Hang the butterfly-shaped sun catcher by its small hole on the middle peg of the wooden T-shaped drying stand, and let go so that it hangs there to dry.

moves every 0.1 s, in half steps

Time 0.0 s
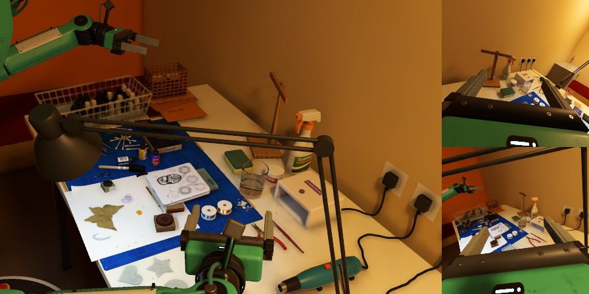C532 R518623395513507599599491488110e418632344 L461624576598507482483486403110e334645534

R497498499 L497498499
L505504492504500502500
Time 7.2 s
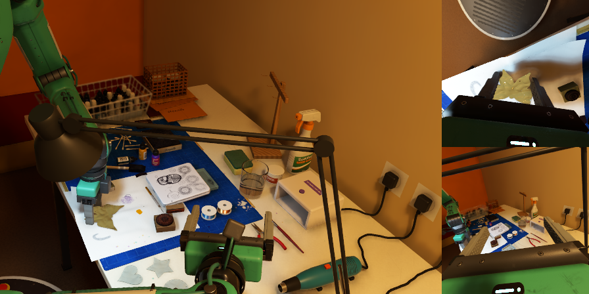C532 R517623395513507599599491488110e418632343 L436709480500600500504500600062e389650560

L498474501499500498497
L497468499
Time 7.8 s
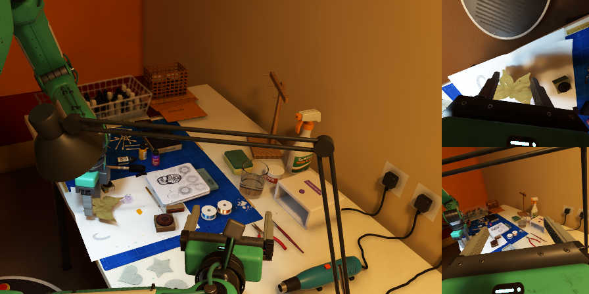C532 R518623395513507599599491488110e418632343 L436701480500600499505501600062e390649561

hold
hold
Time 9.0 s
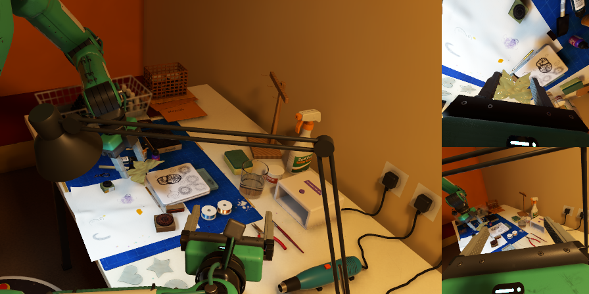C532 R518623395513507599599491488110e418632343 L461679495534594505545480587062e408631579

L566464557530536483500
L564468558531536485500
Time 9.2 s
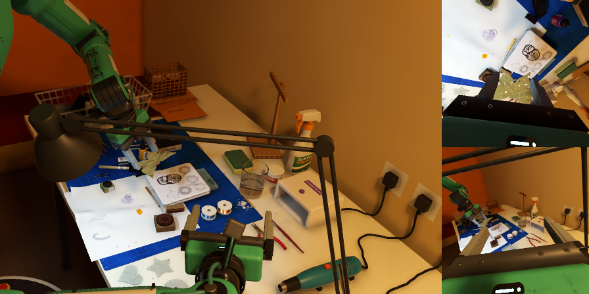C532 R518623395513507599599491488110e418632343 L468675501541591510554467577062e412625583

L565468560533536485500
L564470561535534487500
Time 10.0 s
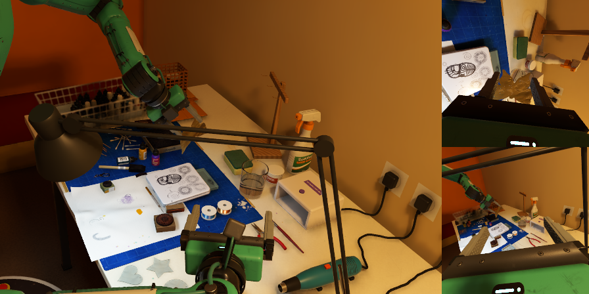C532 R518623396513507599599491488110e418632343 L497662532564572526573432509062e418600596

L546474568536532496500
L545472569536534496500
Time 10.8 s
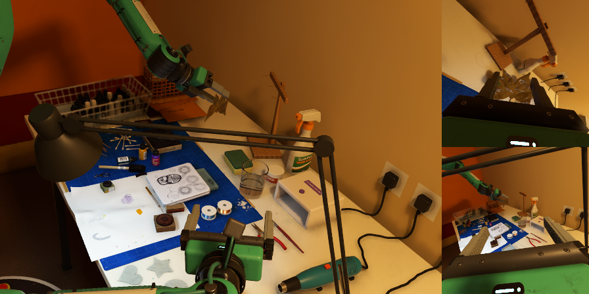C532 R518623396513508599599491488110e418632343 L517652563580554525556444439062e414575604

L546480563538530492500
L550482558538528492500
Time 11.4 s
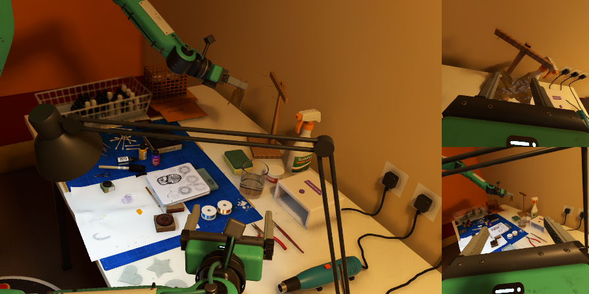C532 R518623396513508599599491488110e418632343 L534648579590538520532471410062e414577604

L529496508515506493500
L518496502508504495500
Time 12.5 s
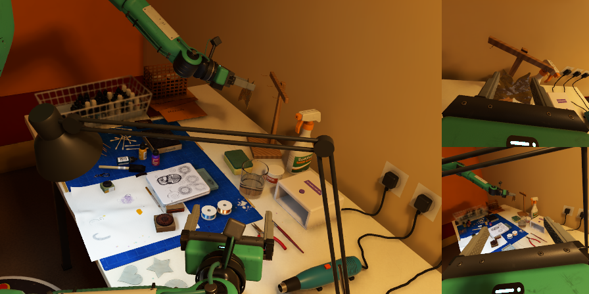C532 R518623396513508599599491488110e418632343 L538648580592533519528477407062e416581603

L498498497
hold
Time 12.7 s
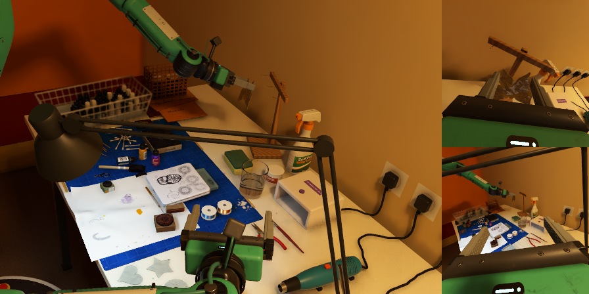C532 R518623396513508599599491488110e418632343 L539648580592533519528477407062e416581602

L500496500
L512492504
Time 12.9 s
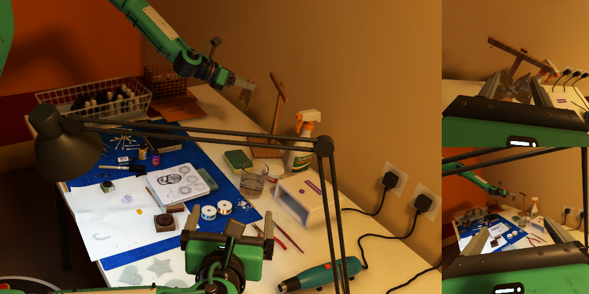C532 R518623396513508599599491488110e418632343 L539648580592533519528477407062e416581602

L527488509
L535486510
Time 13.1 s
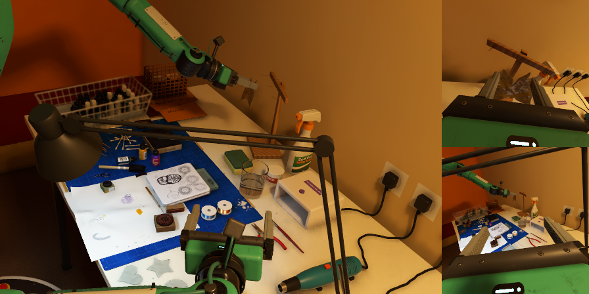C532 R518623396513508599599491488110e418632343 L542647581592533519528477407062e417582602

L534488509
L528494506
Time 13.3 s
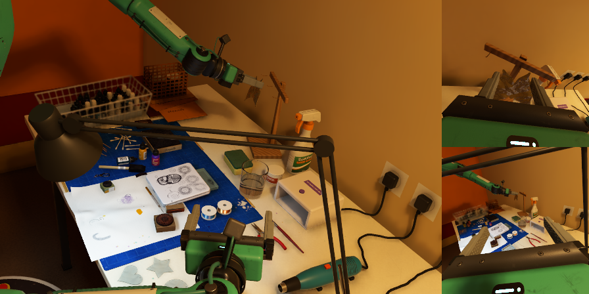C532 R518623396513508599599491488110e418632343 L546646582592533519528477407062e418584601

L522496507
L517498504
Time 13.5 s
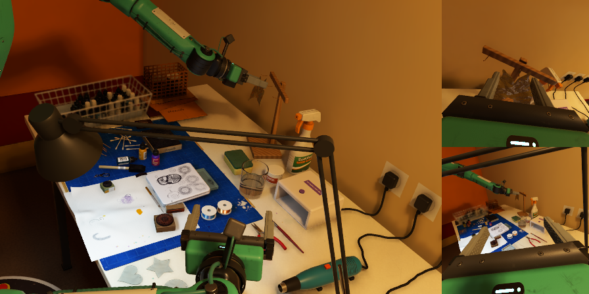C532 R518623396513508599599491488110e418632343 L549646583592533519528477407062e419586600

L510498501
L504500499
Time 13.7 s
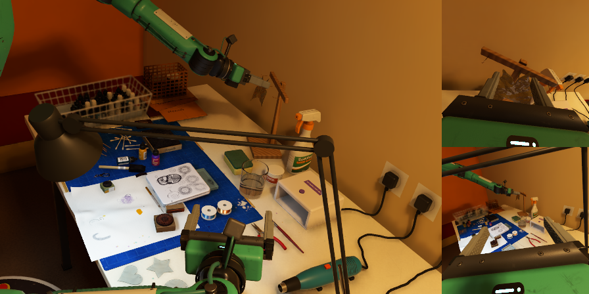C532 R518623396513508599599491488110e418632343 L550646584592533519528477407062e420587600

L502498499
L499498498
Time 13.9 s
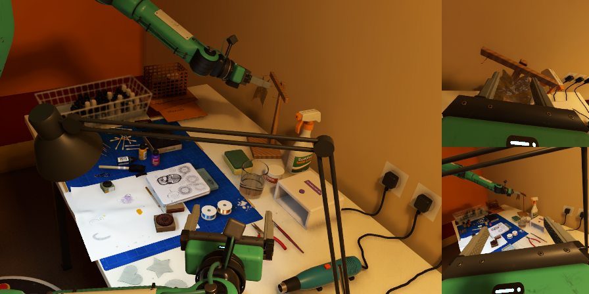C532 R518623396513508599599491488110e418632343 L551647584592533520528477407062e421587599

hold
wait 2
L498498501
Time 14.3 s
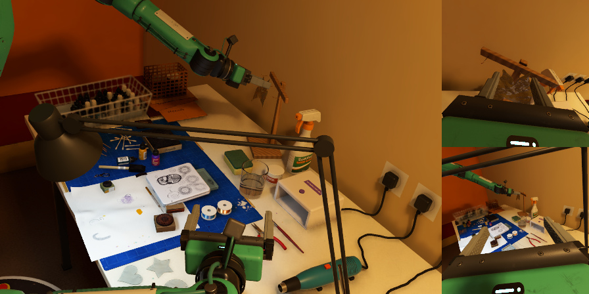C532 R518623396513508599599491488110e418632343 L551647584592533519528477407062e421588599

L501498502
L500500500
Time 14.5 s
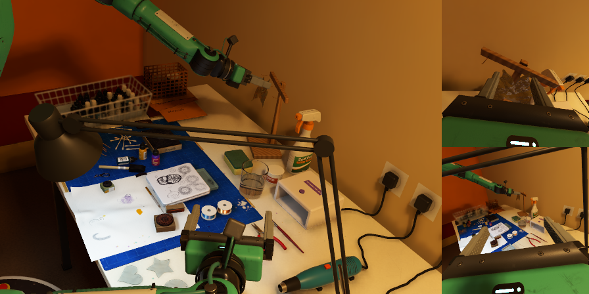C532 R518623396513508599599491488110e418632343 L551647584592533519528477407062e421588599

L502500499
L502500499
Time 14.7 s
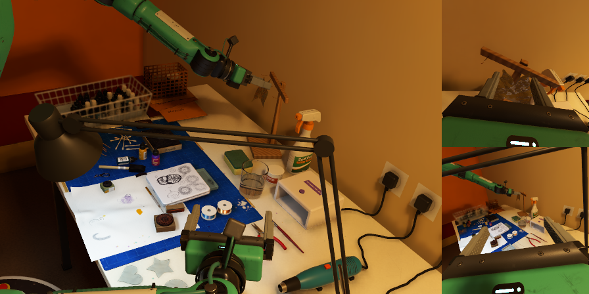C532 R518623396513508599599491488110e418632343 L552647584592533519528477407062e421588599

L502500499
L500498500
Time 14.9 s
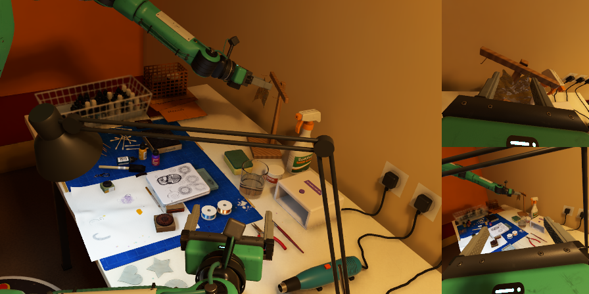C532 R518623396513508599599491488110e418632343 L552648584592533519528477407062e421589599

hold
hold
hold
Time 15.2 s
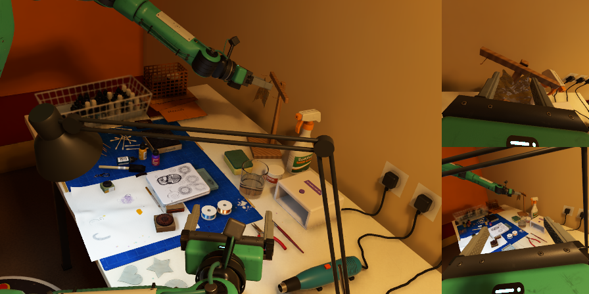C532 R518623396513508599599491488110e418632343 L552648584592533519528477407062e421589599

L500498500501500497500
L503500501501500494500
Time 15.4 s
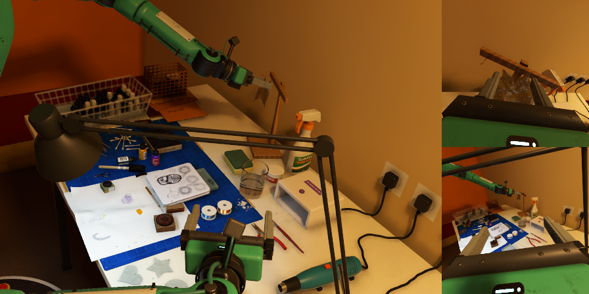C532 R518623396513508599599491488110e418632343 L552648584592533519528477407062e421589598

L504500499501500490500
L506498501502500484500
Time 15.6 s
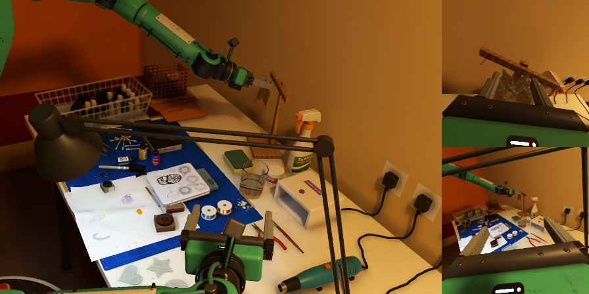C532 R518623396513508599599491488110e418632343 L553648584593531519527477407062e421591598

L507498500502500482500
L507496500502500482500
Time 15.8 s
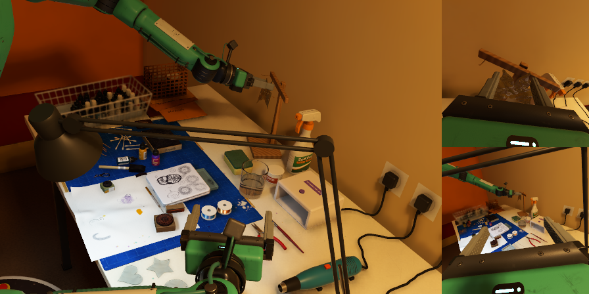C532 R518623396513508599599491488110e418632343 L554648585595525520526476406062e421595597

L504496499502500484500
L502496499502500489500
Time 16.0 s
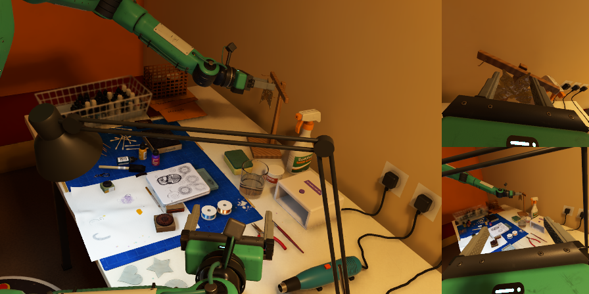C532 R518623396513508599599491488110e418632343 L555648585596517520524475406062e421598596

hold
L497496499501500497500
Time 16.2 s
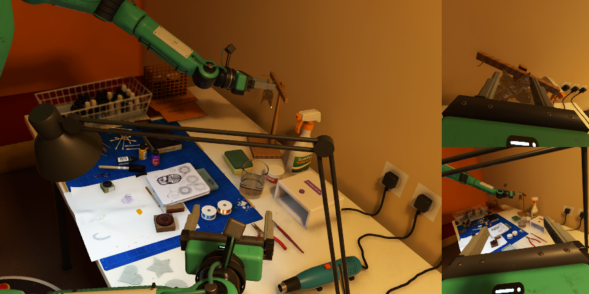C532 R518623396513508599599491488110e418632343 L556648585597515520523475406062e421599595

hold
hold
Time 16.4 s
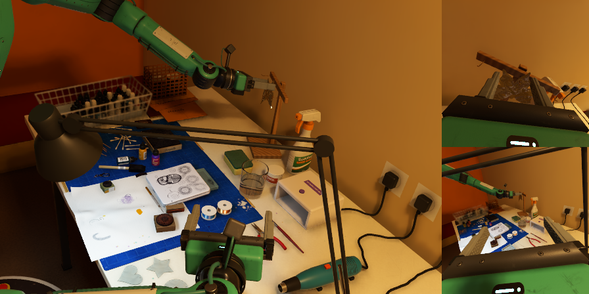C532 R518623396513508599599491488110e418632343 L556648585597515520523475406062e421599595

L496496498500500500510
hold
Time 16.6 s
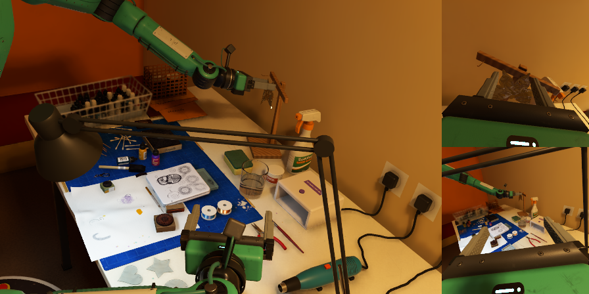C532 R518623396513508599599491488110e418632343 L555648585597515520523475406072e421599595

hold
hold
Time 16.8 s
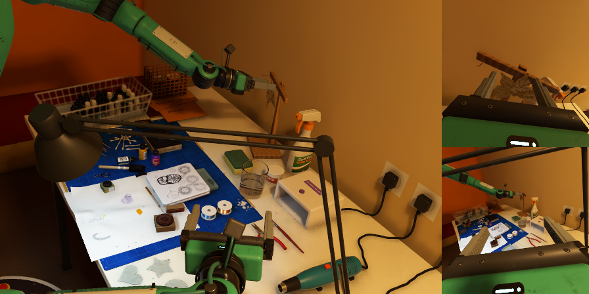C532 R518623396513508599599491488110e418632343 L555648585597515520523475406072e421599595

hold
L488496496
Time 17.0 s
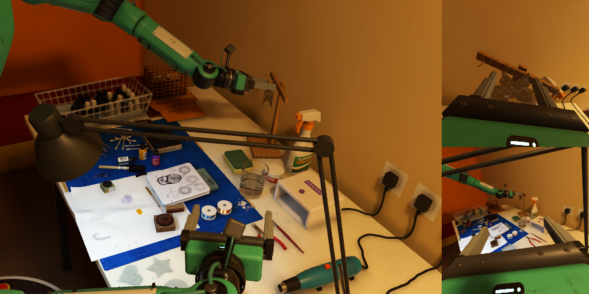C532 R518623396513508599599491488110e418632343 L555648585597515520523475406072e421599595

L474494493499500503505
L457490492499500506500
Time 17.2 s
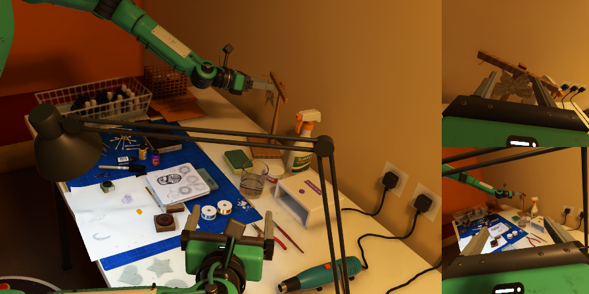C532 R518623396513508599599491488110e418632343 L554648584597515520523475406072e420597597

L444486491498500511506
L430486491496500517500
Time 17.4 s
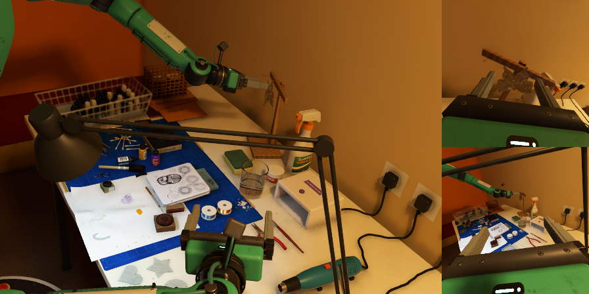C532 R518623396513507599599491488110e418632343 L547647583596520520524475406079e417591599

L419486488497500521500
L415488486496500524500
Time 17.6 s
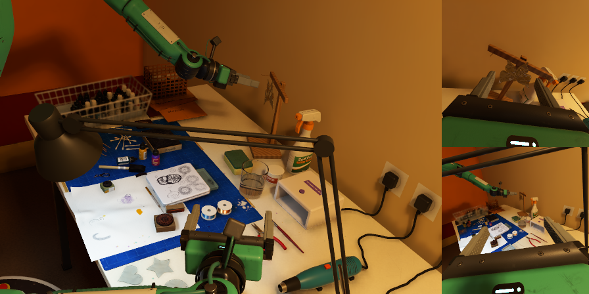C532 R518623396513507599599491488110e418632343 L539646582594527519526476407079e414582603

L418486487495500525504
L429486489495500525500
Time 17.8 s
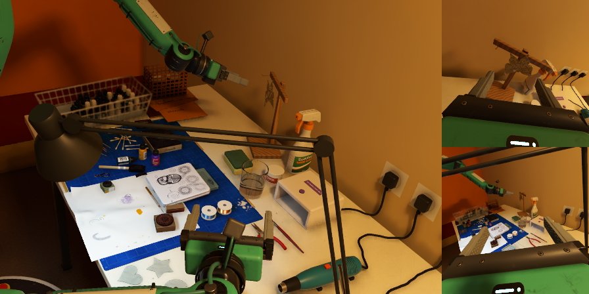C532 R518623396513507599599491488110e418632343 L530644581591536519528476407083e412571605

L440490492496500519500
L458492494497500514500
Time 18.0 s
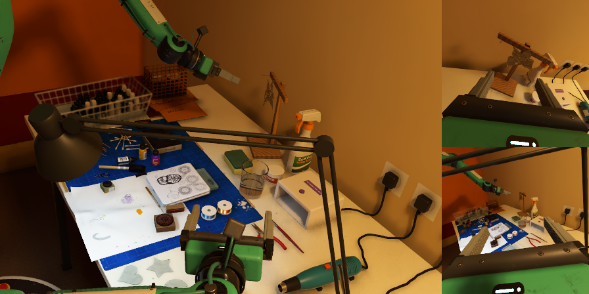C532 R518623396513507599599491488110e418632343 L523643580588543518530477407083e411563606

L472494497499500510500
hold
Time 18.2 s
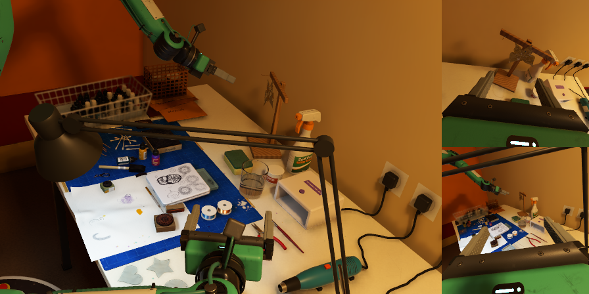C532 R518623396513507599599491488110e418632343 L521643580587547518531478408083e410559606

L494498499498500501503
hold
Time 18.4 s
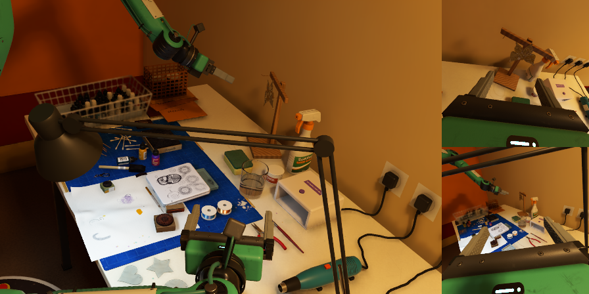C532 R518623396513508599599491488110e418632343 L520643579586547518531478408086e410559606

hold
hold
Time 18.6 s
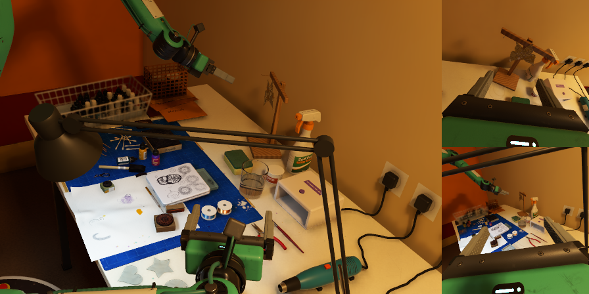C532 R518623396513508599599491488110e418632343 L520643580586547518531477408086e410559606

hold
hold
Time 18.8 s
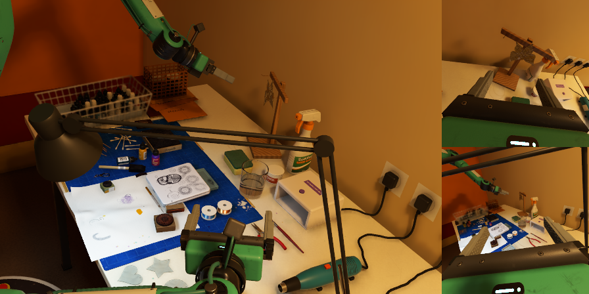C532 R518623396513508599599491488110e418632343 L520643580586547518531477408086e410559606

hold
hold
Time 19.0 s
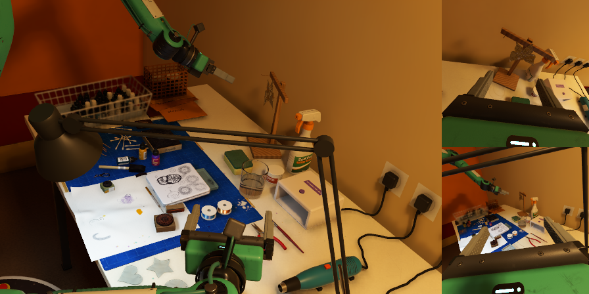C532 R518623396513508599599491488110e418632343 L520643580586547518531477408086e410559606

hold
hold
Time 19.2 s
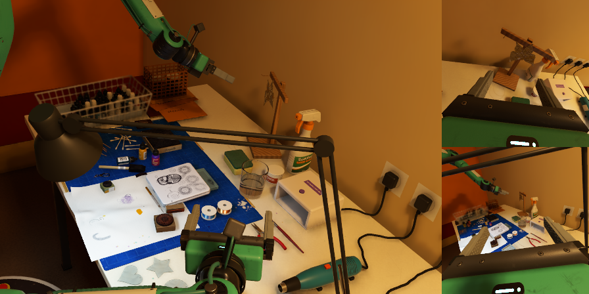C532 R518623396513508599599491488110e418632343 L520643580586547518531477408086e410559606

done
